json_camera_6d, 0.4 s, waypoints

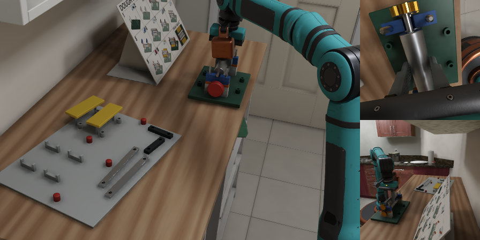R 150 -202 1608, -6 83 55, 96 21 -20, 33. Camera 807, 6 -83 -55
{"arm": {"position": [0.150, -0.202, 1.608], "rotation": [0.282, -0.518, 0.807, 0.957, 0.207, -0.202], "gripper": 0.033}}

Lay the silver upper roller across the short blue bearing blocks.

{"arm": {"position": [0.150, -0.196, 1.612], "rotation": [0.282, -0.517, 0.808, 0.957, 0.207, -0.202], "gripper": 0.000}}
